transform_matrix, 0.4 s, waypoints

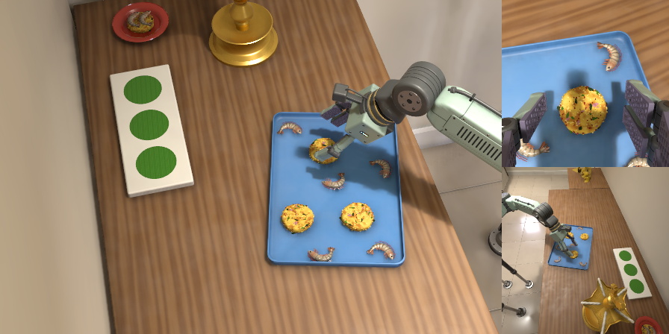R 681 105 884, 54 -28 -79, -34 -94 10, 74. Base. Camera 827 1063 2106, 0 -59 -81, -100 5 -4
matrix: 0.769 -0.340 0.541 0.681 -0.216 -0.935 -0.280 0.105 0.601 0.099 -0.793 0.884; gripper: 0.074
base: 0.000 0.000 0.000

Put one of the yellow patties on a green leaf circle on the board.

matrix: 0.773 -0.341 0.535 0.687 -0.219 -0.935 -0.280 0.101 0.595 0.099 -0.797 0.852
